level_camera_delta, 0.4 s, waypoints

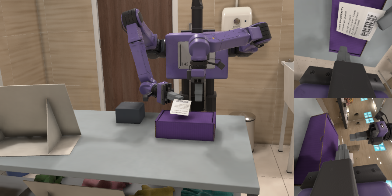R 129 361 1283, 65 11 -75, 7 -99 -8, 0. L 196 332 1180, -1 100 -3, 25 3 97, 0. Base. Camera 493, -1 26 96, 100 4 0

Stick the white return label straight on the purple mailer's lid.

R500521499510501499499 L466514512500500500501 B500500500
